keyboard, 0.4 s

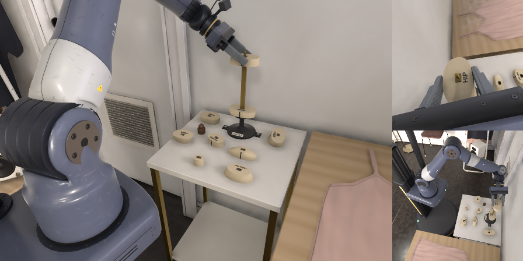R 134 244 779, 74 62 -26, -33 0 -94, 54. Base. Camera 507, -3 54 84, 100 5 0

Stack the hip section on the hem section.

> f84 w1 x5
